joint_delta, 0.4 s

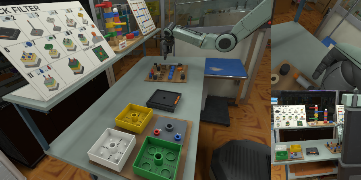R joints 7 35 72 -30 -86 61, 753 -174 94, 7 4 -100, 34 -94 -1, 9, tips 20 35 147, 21 73 148, 8 53 88, -13 49 78. Torso joints 715. Base. Camera 316 914 494, 50 -70 -50, -85 -52 -12

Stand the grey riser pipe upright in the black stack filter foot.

R501537406473523588512t499493502i498511502m500499502r500499502 B500500500
